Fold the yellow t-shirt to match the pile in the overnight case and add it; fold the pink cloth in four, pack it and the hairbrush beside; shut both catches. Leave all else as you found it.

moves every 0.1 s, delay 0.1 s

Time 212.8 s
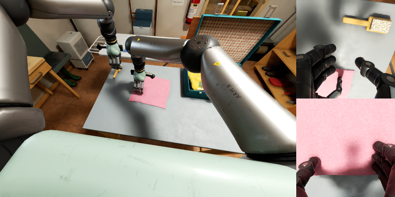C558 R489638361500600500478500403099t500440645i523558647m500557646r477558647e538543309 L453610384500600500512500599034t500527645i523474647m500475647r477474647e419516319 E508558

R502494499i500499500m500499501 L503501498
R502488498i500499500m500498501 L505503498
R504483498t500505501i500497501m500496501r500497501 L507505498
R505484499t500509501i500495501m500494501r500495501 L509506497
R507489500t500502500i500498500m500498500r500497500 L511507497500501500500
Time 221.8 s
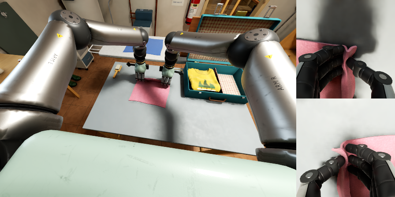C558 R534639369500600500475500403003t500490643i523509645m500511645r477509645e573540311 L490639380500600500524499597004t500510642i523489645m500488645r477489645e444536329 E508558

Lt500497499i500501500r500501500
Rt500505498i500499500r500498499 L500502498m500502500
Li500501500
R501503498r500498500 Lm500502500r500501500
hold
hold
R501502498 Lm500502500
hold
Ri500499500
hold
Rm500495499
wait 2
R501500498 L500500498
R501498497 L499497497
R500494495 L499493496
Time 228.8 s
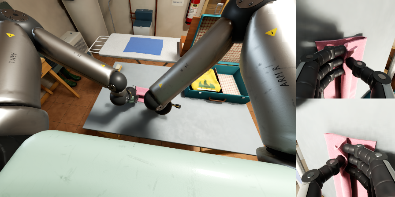C558 R524634329515579560481561423002t500491644i523505645m500511647r477505645e552519307 L480634340515579560519438576003t500509642i523492644m500488646r477491645e413534323 E508558

R501498501t500494501i500507501m500502500r500507501 L501498501t500499500i500499501m500502500r500499501
R501497501t500496500i500503500m500500499r500503500 L501498501t500504502i500496502m500499501r500496502
Rt500495500i500505500m500503500r500505500 L501498500t500507503i500494502m500497501r500494502
R501498500t500499500i500502500m500501500r500502500 L501498500t500507502r500496501
R501498500t500496500i500505500m500505500r500505500 L501498499t500508501i500494500m500495500r500495500
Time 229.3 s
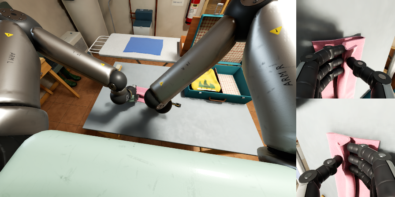C558 R524633330515579560481561423009t500485645i523512647m500512647r477512647e553518307 L480633341515579560519438576006t500512644i523489646m500487647r477488646e413534323 E508558

Ri500504500r500504500 L501498499i500496500r500496500
L501498499
R501499499
L501499499
Rt500498500i500501500m500502500r500501500 Lt500502500i500497500m500498500r500498500
Rt500497500i500502500m500503500r500502500
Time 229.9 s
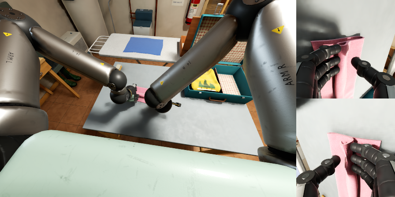C558 R524633330515579560481561423019t500481645i523518647m500518647r477518647e554518307 L480633341515579560519438576020t500520645i523482646m500482647r477482647e413533322 E508558

Rm500502500
hold
Ri500502500m500501500r500502500 Lt500502500i500498500m500498500r500498500
R501499499499500501500t500498500i500502500m500502500r500502500 L501499498499500501500
R500499497497500501500 L501498497497500501500t500502500m500498500r500498500
R499499492494500501500t500498500i500502500m500502500r500502500 L500498493494500501500i500499500
R498499488492500502500 L498499488491500502500t500502500i500499500m500498500r500498500
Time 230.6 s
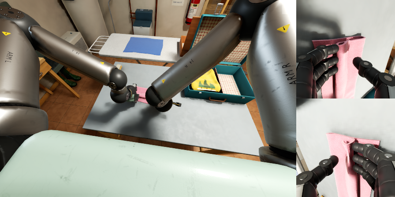C558 R524633329514581557480559421025t500477645i523521647m500521647r477521647e555518307 L480633340514581557520441578025t500522645i523479646m500479647r477479647e413533322 E508558

R498499485491501502500 L496499485490500503500i500499500
R497500484490501503500t500499500i500501500m500501500r500501500 L497499484490500503500t500502500i500498500
R498500487490500503500t500499500i500501500m500501500 L498499487490500503500m500499500r500499500
R499499491490500502500t500498500i500501500m500501500r500501500 L499499491490500503500m500499500r500499500
R500498495490500502500i500501500m500501500 L500497496490499502500
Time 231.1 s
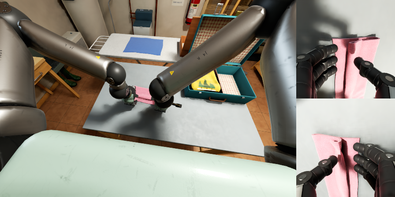C558 R522633322510590542478543413028t500476645i523522647m500522647r477522647e564516306 L478633333510590542522457588029t500525645i523477646m500477647r477477647e411530321 E508558

R500496499490500503500i500501500m500501500r500501500 L500496499490499502500t500501500i500499500m500499500r500499500
R500494500490500503500m500501500 L501494500490500503500
R502493500489500503500t500499500i500501500m500501500r500501500 L501492500490500503500m500499500
R502491501489500503500e518494494 L501490501490500503500
R501489501490500502500i500501500m500501500r500501500e515495495 L501489501489500503500t500501500i500499500r500499500
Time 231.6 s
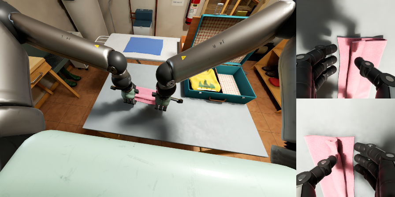C558 R522630322506597523476524406031t500475645i523524647m500524647r477523647e575516305 L478630333506597524523475594031t500525645i523476646m500476647r477476647e410527320 E508558

R501487501490500502500e514496495 L501487501489500503500
R501486502490500503500t500499500m500501500 L501486502490500502500m500499500
R501487502491500502500 L501487502491500502500
R501489501492500502500 L501488502492500502500
R501490501494501502500 L501490502494500502500
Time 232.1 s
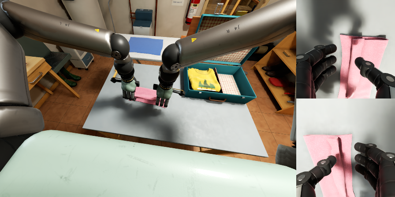C558 R522624323502600506476506403033t500474645i523524647m500525647r477524647e582513302 L478624333501600505524495597033t500526645i523475647m500475647r477475647e411523319 E508558

R501493501496501501500 L501493501496500501500
R501496500498500500500 L501496499
hold
R500499499
R500500499500500500500
hold
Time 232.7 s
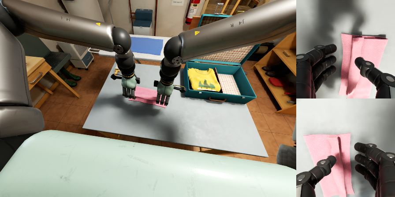C558 R522621323500600500475500403033t500473645i523524647m500525647r477524647e584512301 L479621334500600500524500597033t500526645i523475647m500475647r477475647e412522319 E508558

hold
hold
L500500499
R501500499
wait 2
R500499499
R500499500t500501500 L501499500m500501500
R500500502 L501499502500500501500
